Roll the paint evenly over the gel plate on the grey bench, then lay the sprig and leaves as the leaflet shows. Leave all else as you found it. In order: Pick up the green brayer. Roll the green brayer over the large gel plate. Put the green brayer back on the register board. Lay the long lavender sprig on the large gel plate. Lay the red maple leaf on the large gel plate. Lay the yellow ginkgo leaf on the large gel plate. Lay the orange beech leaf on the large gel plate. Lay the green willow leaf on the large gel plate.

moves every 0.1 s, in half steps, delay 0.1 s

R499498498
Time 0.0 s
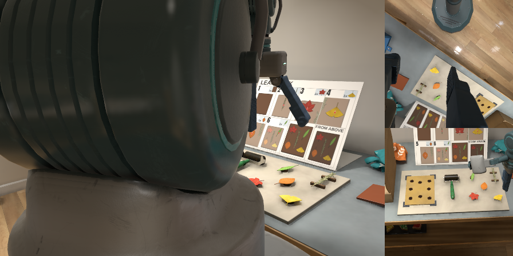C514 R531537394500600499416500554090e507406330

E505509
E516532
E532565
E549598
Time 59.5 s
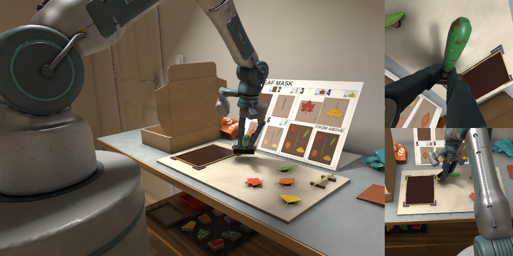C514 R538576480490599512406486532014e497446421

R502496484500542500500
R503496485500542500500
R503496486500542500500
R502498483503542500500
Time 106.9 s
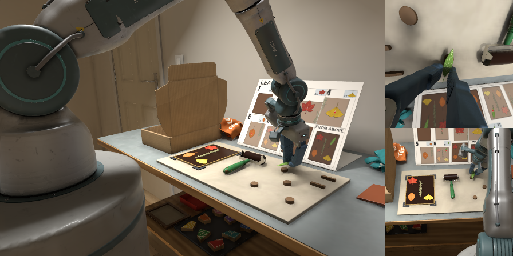C514 R571584460512595529461478590015e512449407

hold
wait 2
R491478502500492500500
R484460508500480500500
R468462518500456500500
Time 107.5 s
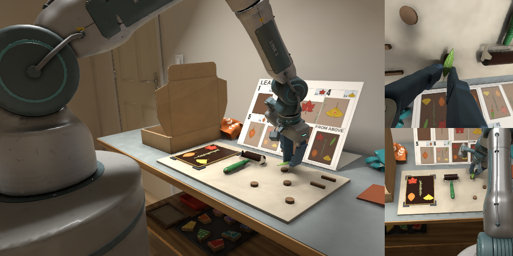C514 R571581461511595529457478588015e511446407

R455474530500430500500
R446482537500416500500
R443484537499412502500
R441486535499412501500
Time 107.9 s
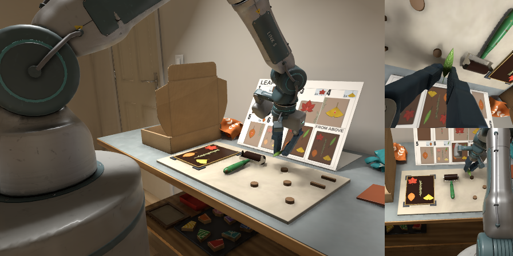C514 R561576467495595530418479554015e509447409

R442488536500412500500
R442490536500410500500
R444492534501410502500
R446494532500412500500
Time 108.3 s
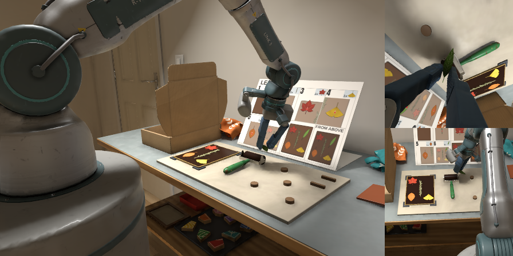C514 R549574475477595520403479491015e507452416

R445496531500412500500
R445496532498410500500
R445500533498410499500
R446504533500412500500
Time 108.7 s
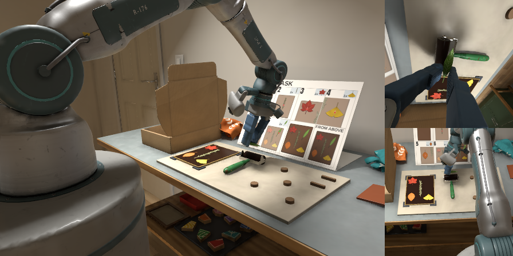C514 R538574483469595501431478431015e502459426

R449506533500412500500
R450506531500412500500
R451506531500412500500
R454510530499418498500
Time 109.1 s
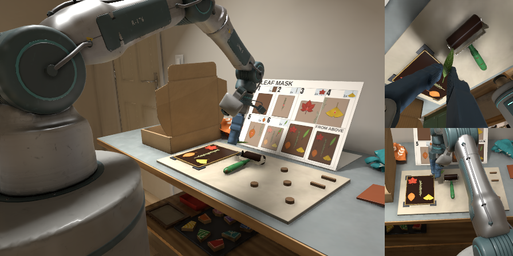C514 R527576490475595482489478403015e494466437

R461518528500428498500
R475530517500454500500
R490536505502482500500
R498532500502496500500
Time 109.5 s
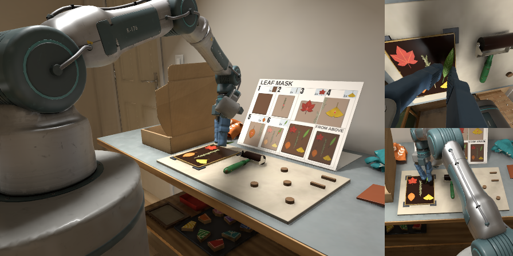C514 R520581495485595472532477408015e488471442

R498522498
R498512498
hold
hold
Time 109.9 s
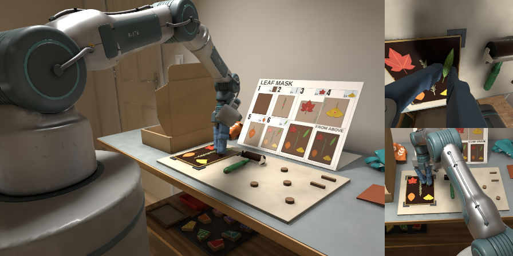C514 R520586495485595472533478408015e488474443

hold
hold
hold
R501496496
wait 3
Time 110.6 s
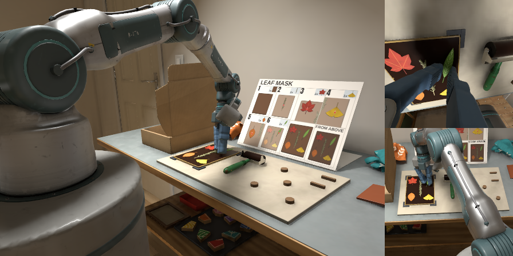C514 R521585495485595472533478408015e488473443

R498498500500500500510
R498498498500500500507
R498498498
hold
hold
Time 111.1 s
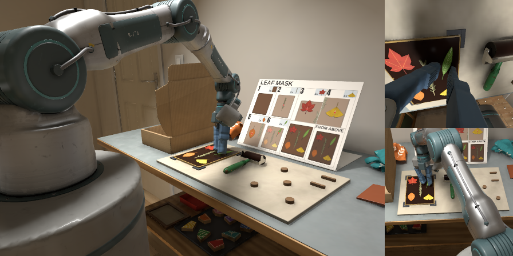C514 R521586495485595472533478408022e488474443

hold
hold
hold
R499480496
R499460494502500498500
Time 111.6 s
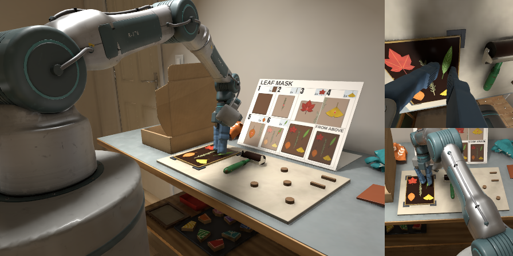C514 R520585495485595472533478408022e488473443

R493438495507506495500
R485424495512514492500
R478414498518522489500
R474414498522526487500
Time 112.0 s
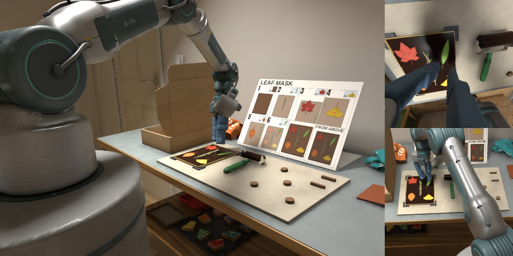C514 R519572494488597480525483405022e484453437

R472416498522528485500
R474422499520526486500
R480438499513520489500
R488456497508514490500
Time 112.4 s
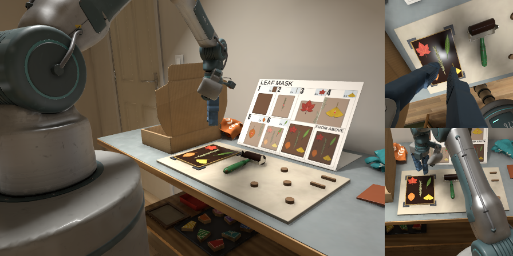C514 R513555494497600497504497400022e476434427

R494478498504508494500
hold
hold
hold
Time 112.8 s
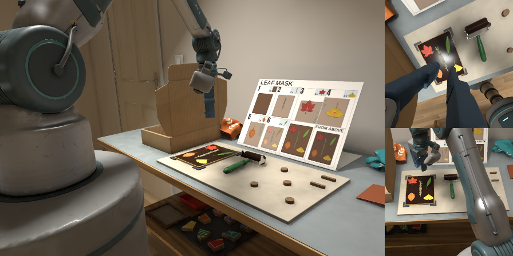C514 R512551494500600500499500400022e474431425

R500496498500500502540
R500496498500500500540
R498498498500500500540
R498498498500500500540
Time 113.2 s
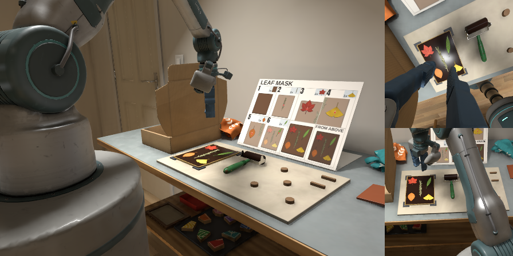C514 R512551494500600500499500400054e474431425

R500496498500500500528
hold
R498498498
hold
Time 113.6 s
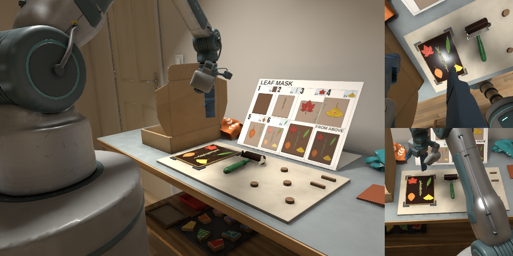C514 R512551494500600500499500400090e474431425

hold
hold
hold
hold
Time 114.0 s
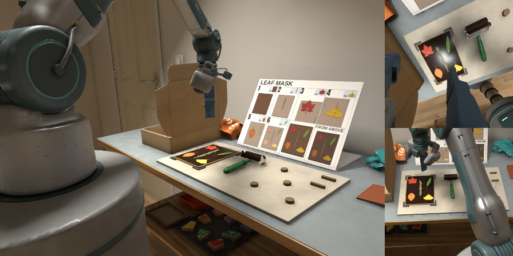C514 R512551494500600500499500400090e474432425

hold
hold
hold
hold
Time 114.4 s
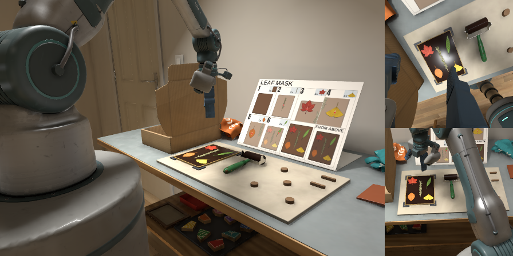C514 R512551494500600500499500400090e474432425

done
